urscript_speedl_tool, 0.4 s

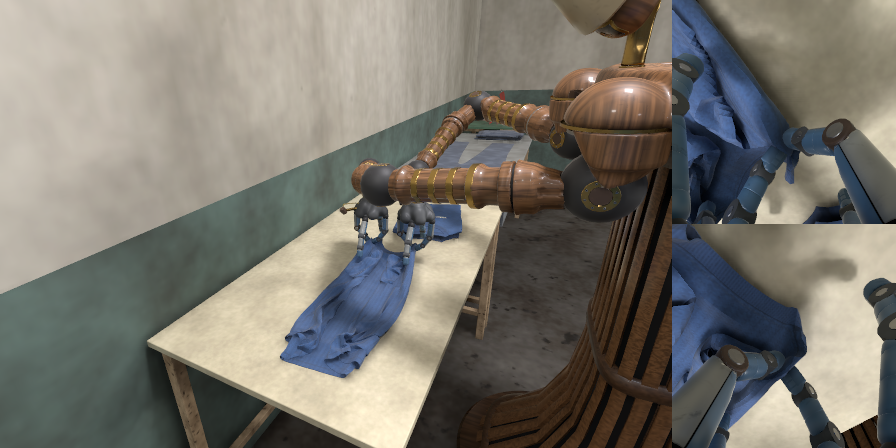R 255 632 1237, 0 100 0, 90 0 -44, 0, tips 0 -12 177, 115 0 177, 0 8 174, -116 0 177. L 102 632 1310, 0 100 0, -90 1 44, 1, tips 0 12 175, 116 0 177, 0 -9 172, -116 0 177. Base. Camera 1492, -2 39 92, 100 6 0

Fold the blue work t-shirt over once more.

speedl(in_tool([0.032, 0.000, -0.001, 0.00, 0.00, 0.00]), a=5) # right
rq_move(255) # right
set_thumb([0.000, 0.000, 0.000]) # right
set_index([0.000, 0.000, 0.000]) # right
set_middle([0.000, 0.000, 0.000]) # right
set_ring([0.000, 0.000, 0.000]) # right
speedl(in_tool([-0.030, 0.001, -0.001, 0.00, 0.00, 0.00]), a=5) # left
rq_move(255) # left
set_thumb([0.000, 0.000, 0.000]) # left
set_index([0.000, 0.000, 0.000]) # left
set_middle([0.000, 0.000, 0.000]) # left
set_ring([0.000, 0.000, 0.000]) # left
set_base([0.000, 0.000, 0.000])
